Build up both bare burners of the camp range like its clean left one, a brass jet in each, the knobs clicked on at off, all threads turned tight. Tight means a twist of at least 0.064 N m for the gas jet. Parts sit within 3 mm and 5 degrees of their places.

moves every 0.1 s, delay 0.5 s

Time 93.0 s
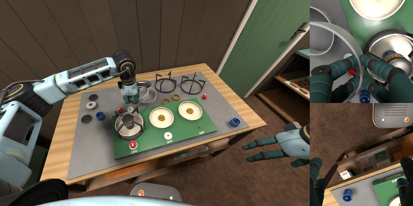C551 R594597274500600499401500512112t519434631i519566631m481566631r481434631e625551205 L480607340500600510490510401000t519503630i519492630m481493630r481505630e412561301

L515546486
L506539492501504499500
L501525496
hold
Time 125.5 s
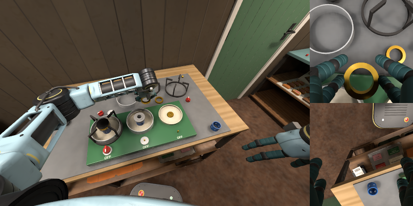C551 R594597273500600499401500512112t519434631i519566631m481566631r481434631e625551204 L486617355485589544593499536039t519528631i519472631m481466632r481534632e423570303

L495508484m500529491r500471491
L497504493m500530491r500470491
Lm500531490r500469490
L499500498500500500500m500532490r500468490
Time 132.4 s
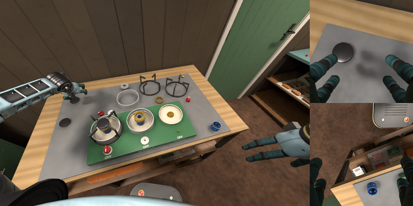C551 R594597274500600499401500512112t519434631i519566631m481566631r481434631e626551205 L377627374471581551587500550070t519543631i519457631m481457631r481543631e384560273

hold
hold
hold
hold
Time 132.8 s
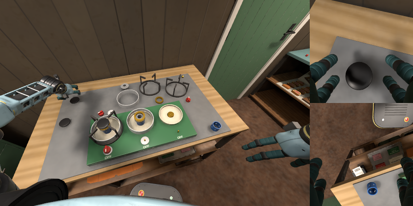C551 R594597274500600499401500512112t519434631i519566631m481566631r481434631e626551204 L363634379469579552586500550070t519543631i519457631m481457631r481543631e388565279

hold
hold
L502499500
hold
hold
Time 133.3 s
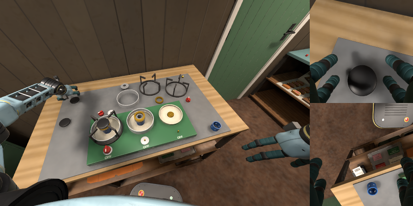C551 R594597274500600499401500512112t519434631i519566631m481566631r481434631e626551205 L362635380469579553586501551070t519543631i519457631m481457631r481543631e389565279

L501499499
hold
hold
L500508498501501500500
L500517498
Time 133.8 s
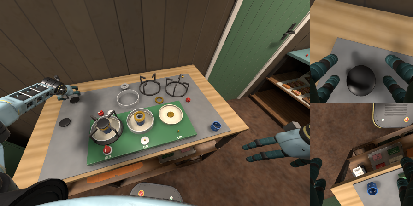C551 R594597274500600499401500512112t519434631i519566631m481566631r481434631e626551205 L363635380469579553586500551070t519543631i519457631m481457631r481543631e389565280

L500523499
L500521499
L501513499
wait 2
Lt500494500i500506500m500506500r500494500
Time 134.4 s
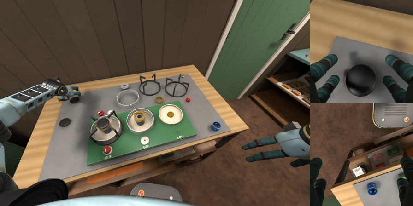C551 R594597274500600499401500512112t519434631i519566631m481566631r481434631e626551205 L363639380469579553587500550070t519543631i519457631m481457631r481543631e390567281

L500500499t500488500i500512500m500512500r500488500
Lt500488500m500512500r500488500
Lt500497500i500503500m500503500r500497500
Lt500499499i500504499m500506499r500495499
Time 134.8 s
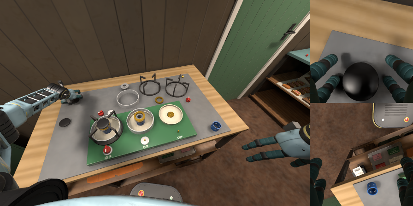C551 R594597274500600499401500512112t519434631i519566631m481566631r481434631e626551204 L363644380469579553587500550070t519543631i519457631m481457631r481543631e391569281

Lt500496499i500509498m500512498r500489498
Lt500491498i500515497m500518497r500483497
hold
hold
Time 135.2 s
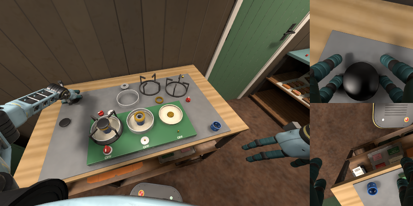C551 R594597274500600499401500512112t519434631i519566631m481566631r481434631e626551205 L363644380469579553587500550049t519532631i519467631m481463631r481536631e391569282

Lt500499500i500503499
hold
hold
Li500499500
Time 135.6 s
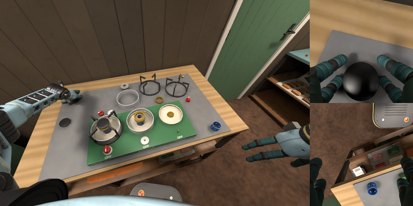C551 R594597274500600499401500512112t519434631i519566631m481566631r481434631e626551205 L363644380469579553587500550034t519527630i519476629m481464631r481535631e391569282

hold
L501498499
L504490497
L510480495
L523471490501502500500
L537467484
L548468479500503499500
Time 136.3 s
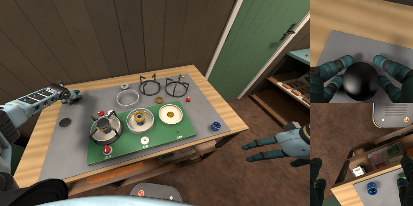C551 R594597274500600499401500512112t519434631i519566631m481566631r481434631e626551205 L363644380469579553587500550028t519525629i519480628m481464631r481534631e391569281

L554470477500504499500
L557473477500504499500
L558475477500504500500
L558477476500504500500
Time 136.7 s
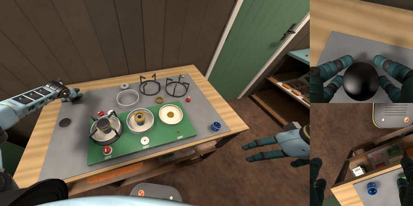C551 R594597274500600499401500512112t519434631i519566631m481566631r481434631e626551204 L370636377470578554587500549028t519525629i519480628m481465631r481534631e386564276

L559478476499504500500
L559479476500504499500
L560480476500504499500e502496506
L560481475500504499500
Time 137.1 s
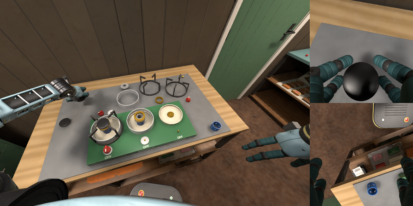C551 R594597274500600499401500512112t519434631i519566631m481566631r481434631e626551205 L389626369472578556589500545028t519525629i519480628m481465631r481534631e382560269

L560481475499504500500
L560482475499504500500
L560483475499504500500
L560484475500504500500
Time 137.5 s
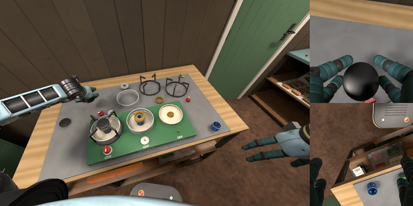C551 R594597274500600499401500512112t519434631i519566631m481566631r481434631e626551205 L413618360475578557592500540028t519525629i519480628m481465631r481534631e381558268

L561485475500504500500
L561486475500504500500
L562488475500504499500
L562491475500504499500e536508537
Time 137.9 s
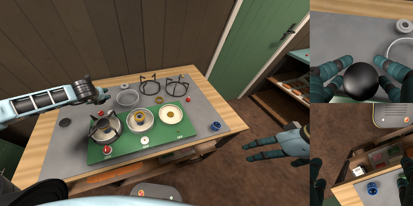C551 R594597274500600499401500512112t519434631i519566631m481566631r481434631e626551205 L431613352478578558593500536028t519525629i519480628m481465631r481534631e384559274

L561494475500504500500e543507538
L559501475499504500500e545508535
L555508477499503500500e546503532
L541518482500503499500e536498523
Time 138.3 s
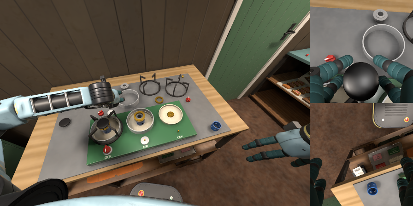C551 R594597274500600499401500512112t519434631i519566631m481566631r481434631e626551205 L453608343480578559595500532028t519525629i519480628m481465631r481534631e392562285

L525523488e524497514
L510517494e511498506
L503508497e505497503
Le501498501
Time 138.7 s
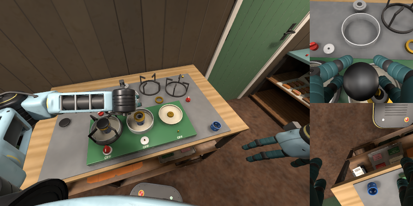C551 R594597274500600499401500512112t519434631i519566631m481566631r481434631e625551205 L474609335483578560596500528028t519525629i519480628m481465631r481534631e407565297

hold
hold
L499502500499500500500
L498506501
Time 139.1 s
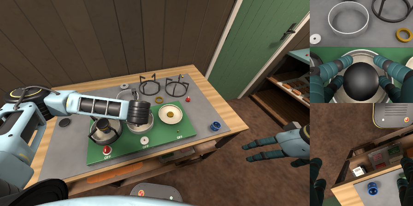C551 R594597274500600499401500512112t519434631i519566631m481566631r481434631e625551205 L481615332484578560597500526028t519525629i519480628m481465631r481534631e413564301

L498508501499500501500
L498508500
L499507499
L499505499
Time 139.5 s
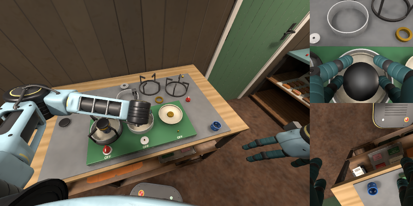C551 R594597274500600499401500512112t519434631i519566631m481566631r481434631e625551205 L481615332484579560597500526028t519525629i519480628m481465631r481534631e413563301

hold
L499501499
hold
hold
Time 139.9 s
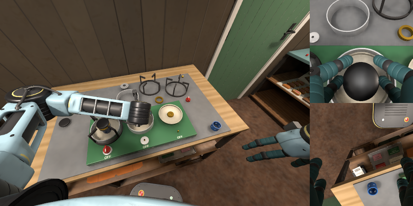C551 R594597274500600499401500512112t519434631i519566631m481566631r481434631e625551205 L480618333484579559597501526028t519525629i519480628m481465631r481534631e414565301

hold
hold
hold
L498499498
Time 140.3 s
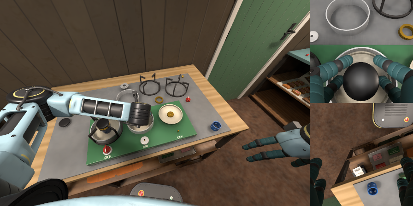C551 R594597274500600499401500512112t519434631i519566631m481566631r481434631e625551205 L480619333484579559597501526028t519525629i519480628m481465631r481534631e414565301

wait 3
Lt500499500i500502500m500519497r500482497
L500499500
Lt500505501i500495502m500511499r500489499
Lt500517502i500480504m500497501r500504501
Lt500524501i500470502m500487500r500514500
Lt500520501i500474501m500485500r500516500
Lm500487499
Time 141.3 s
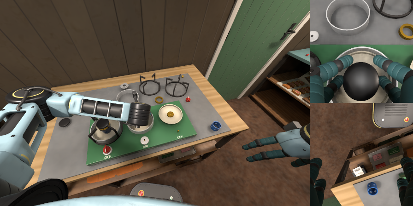C551 R594597274500600499401500512112t519434631i519566631m481566631r481434631e625551205 L480619333484579559597501526026t519524629i519481628m481465631r481534631e413565301

Lt500504500m500494500r500506500
Lm500498500
L499498499
L498488499
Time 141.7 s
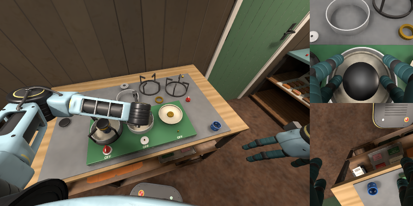C551 R594597274500600499401500512112t519434631i519566631m481566631r481434631e625551205 L480619333484579559597501526072t519546631i519457632m481456632r481544631e414565301

L495476501t500495500i500506500m500505500r500495500
L484465507499499499500t500489500i500512500m500511500r500489500
L472461514t500489500i500512500r500489500
L457466522498498499500t500489500i500512500m500511500r500489500
L448475527498497500500t500489500i500512500m500511500r500489500
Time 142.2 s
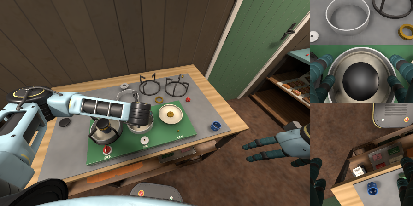C551 R594597274500600499401500512112t519434631i519566631m481566631r481434631e625551205 L480619333484579559597501526083t519550631i519450631m481450631r481550631e414565301

L442487530498497500500t500488500i500512500m500511500r500489500
L440495531498497499500t500488500i500512500m500512500r500488500
L439501531498497499500t500494500i500505500m500511500r500489500
L439505530498497499500t500495500i500505500m500506500r500494500
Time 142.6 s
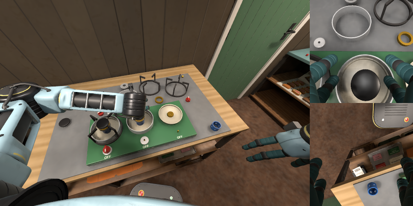C551 R594597274500600499401500512112t519434631i519566631m481566631r481434631e625551205 L474607336484580558596500527063t519539631i519461631m481459631r481541631e405558297

L440508530499497500500t500497499i500503499m500503499r500497499
L441511530499497500500t500493498i500510497m500508497r500492497
L441512531499497499500t500499500i500501500m500502500r500498500
L440513531498497499500t500501500
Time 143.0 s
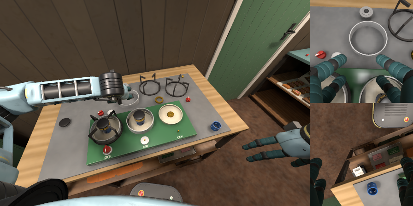C551 R594597274500600499401500512112t519434631i519566631m481566631r481434631e626551205 L454602347483582555595500530036t519526631i519474631m481471632r481529632e392555286

L440514530498497499500t500503501i500497501m500498501r500502501e496498494
L441514530498497500500
L442513530499497500500
L442514530499497499500
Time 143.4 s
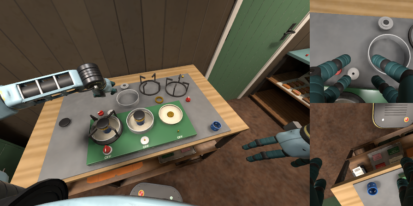C551 R594597274500600499401500512112t519434631i519566631m481566631r481434631e626551205 L433606359481583552594500533024t519520630i519480630m481478630r481521630e386555278

L442514530499497499500
L444513530499497499500
L451511526499498500500
L460509521499498500500
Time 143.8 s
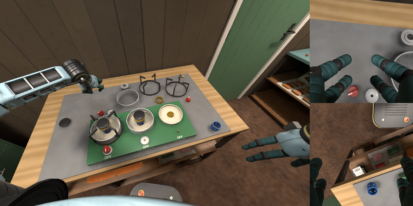C551 R594597274500600499401500512112t519434631i519566631m481566631r481434631e626551205 L412611370481585549593500537029t519522631i519478631m481478631r481522631e385555277

L476506512
L489502505
hold
hold
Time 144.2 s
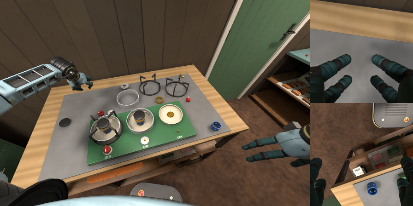C551 R594597274500600499401500512112t519434631i519566631m481566631r481434631e626551205 L391616381481587546592499540029t519523631i519477631m481477631r481523631e389557282

hold
hold
hold
L502500500
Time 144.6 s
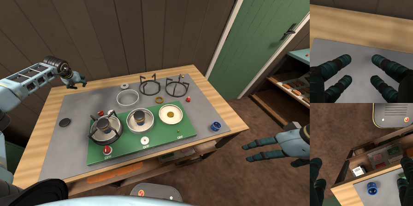C551 R594597274500600499401500512112t519434631i519566631m481566631r481434631e626551204 L383618385480587545591500541029t519523631i519477631m481477631r481523631e391558285

hold
hold
hold
L501499499 B500499499
B504492495
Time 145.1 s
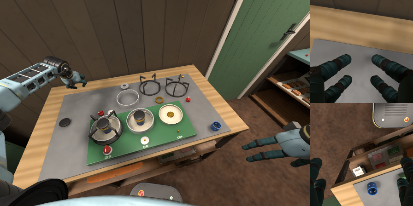C551 R594597274500600499401500512112t519434631i519566631m481566631r481434631e626551204 L383618385480587545591500541029t519523631i519477631m481477631r481523631e391558285

B510479486
B517465477
B521455471
B523451468
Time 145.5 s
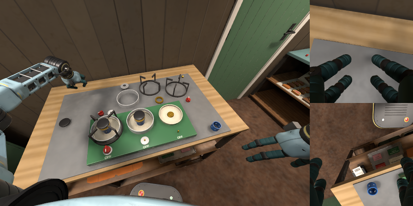C551 R594597274500600499401500512112t519434631i519566631m481566631r481434631e626551205 L383618386480587545591500541029t519523631i519477631m481477631r481523631e392558285

B522453469
B518461474
B512473482
B506487491
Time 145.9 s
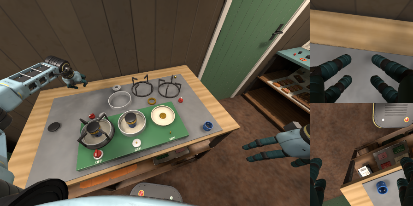C551 R595597274500600499401500512112t519434631i519566631m481566631r481434631e627551204 L385618386480587545591500541029t519523631i519477631m481477631r481523631e393558285

B506491493
B512483487
B520469478
B526459471
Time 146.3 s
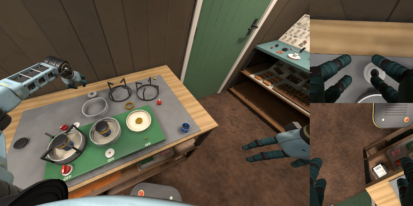C551 R593598273499600499401499512112t519434631i519566631m481566631r481434631e623551203 L382618385479587545591501541029t519523631i519477631m481477631r481523631e389558284

B529454468
B528456469
B524463474
B516475482
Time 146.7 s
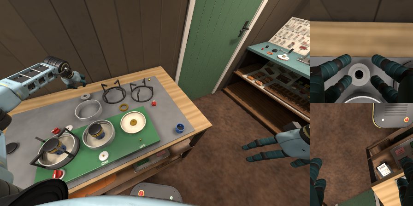C550 R595596274501600500401501512112t519434631i519566631m481566631r481434631e630551206 L385619386481587545591499541029t519523631i519477631m481477631r481523631e396559287

B508488491
B507492493
B514484487
B524472478
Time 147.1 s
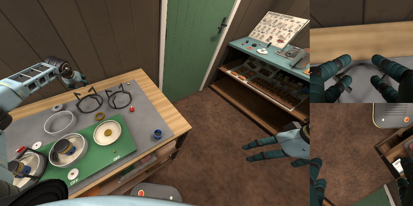C551 R593598273499600499401499512112t519434631i519566631m481566631r481434631e623551203 L383618385479587545591501541029t519523631i519477631m481477631r481523631e389558284

B532463472
B536459468
B534460469
B529467474
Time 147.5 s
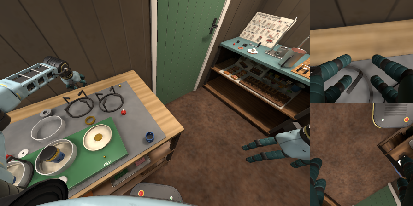C550 R595596274501600500401501512112t519434631i519566631m481566631r481434631e628551206 L384618386481587545591499541029t519523631i519477631m481477631r481523631e394559287

B520478482
B509490491
hold
hold
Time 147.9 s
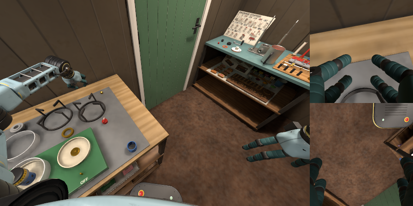C551 R594598273499600499401499512112t519434631i519566631m481566631r481434631e624551203 L383618385479587545591501541029t519523631i519477631m481477631r481523631e390558284

hold
hold
hold
hold
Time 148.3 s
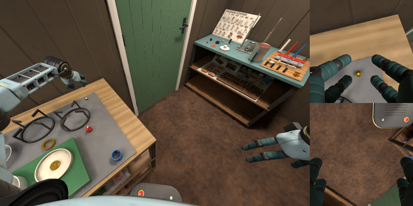C551 R593597273500600499401500512112t519434631i519566631m481566631r481434631e625551203 L383618385480587545591500541029t519523631i519477631m481477631r481523631e390558284

hold
hold
hold
hold
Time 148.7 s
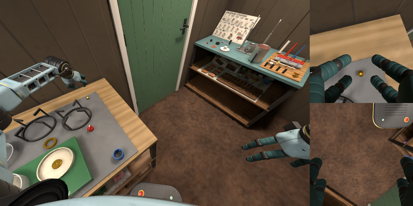C551 R594597274500600499401500512112t519434631i519566631m481566631r481434631e626551204 L383618386480587545591500541029t519523631i519477631m481477631r481523631e392558285

hold
L500506499
L499513498
L499523499
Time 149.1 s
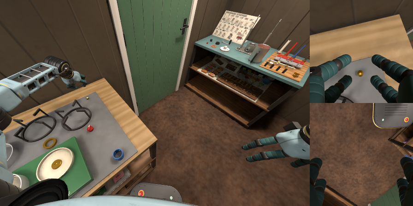C551 R594597274500600499401500512112t519434631i519566631m481566631r481434631e626551205 L383618386480587545591500541029t519523631i519477631m481477631r481523631e392558285

L499530499
L500536499
L500538499501500501500
L500537498
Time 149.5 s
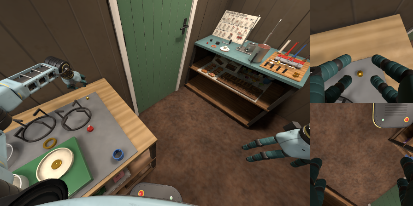C551 R594597274500600499401500512112t519434631i519566631m481566631r481434631e626551205 L383620386480587545591500541029t519523631i519477631m481477631r481523631e392559285

L500533498
L500526498
L500518499
L500510499
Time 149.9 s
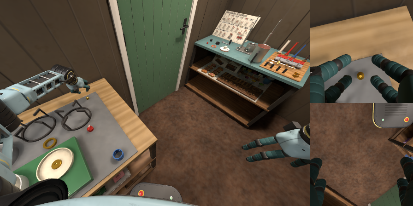C551 R594597274500600499401500512112t519434631i519566631m481566631r481434631e626551204 L383632386480587545591500541029t519523631i519477631m481477631r481523631e394564287

hold
hold
Lt500495500i500505500m500505500r500495500
hold
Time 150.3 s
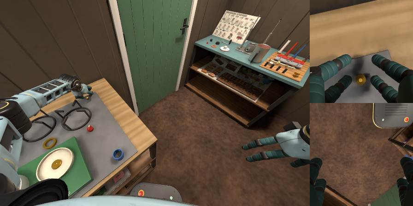C551 R594597274500600499401500512112t519434631i519566631m481566631r481434631e626551204 L383643385479587545591500541029t519523631i519477631m481477631r481523631e398568289

Lt500495500m500505500r500495500
Lt500495500i500505500m500505500r500495500
Lt500499500i500501500m500502500r500498500
Lt500492497i500511496m500512496r500489496
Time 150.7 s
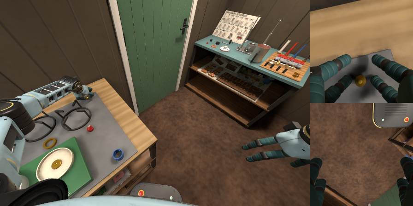C551 R594597274500600499401500512112t519434631i519566631m481566631r481434631e626551204 L383644386479587546591500541027t519522631i519478631m481478631r481522631e398569289

Lt500486494i500521491m500522490r500478490
Lt500483492i500524488m500525487r500474487
Lt500491495i500515492m500522489r500477489
Lt500507504i500490505m500500501r500500501
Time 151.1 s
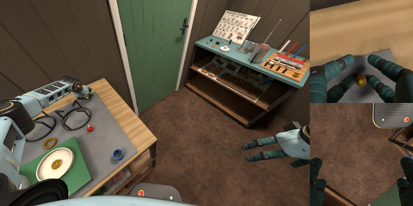C551 R594597274500600499401500512112t519434631i519566631m481566631r481434631e626551204 L383644386479587546591500541016t519516631i519484631m481483631r481517631e398569289

L500498499t500508504
L501488498m500500501
L502477496r500498500
L509463491500498499500m500502500
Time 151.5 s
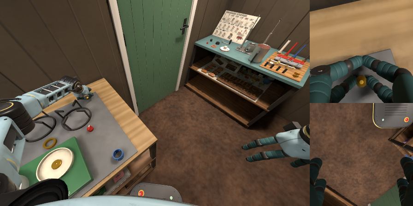C551 R594597274500600499401500512112t519434631i519566631m481566631r481434631e626551204 L383644386479587546591500541000t519507627i519496626m481486630r481514630e398569289

L516455484500495499500r500497500
L527456473500492500500m500503499r500497499
L536463465500490500500
L543474458500489500500m500504499r500496499
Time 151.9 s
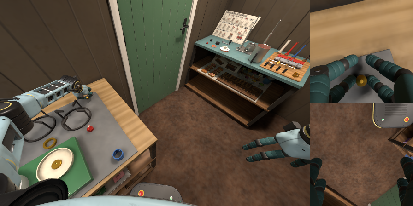C551 R594597274500600499401500512112t519434631i519566631m481566631r481434631e626551204 L383641385479587546591500541011t519514631i519486631m481484632r481516632e396567288

L546483456499488500500
L548492454499487500500m500504499r500496499
L548498454499486499500m500504498
L549502453499486499500m500505498r500496498
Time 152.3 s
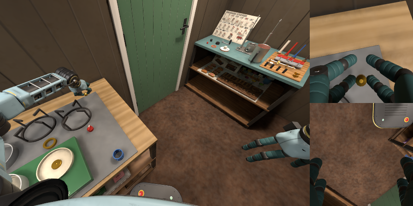C551 R594597274500600499401500512112t519434631i519566631m481566631r481434631e626551205 L393625376475586544587500550012t519514631i519486631m481484632r481515632e388560280

L549504453499486500500e505501508
L549505453499486500500m500505498r500495498
L549505453499486500500r500495498
L548505453499487500500
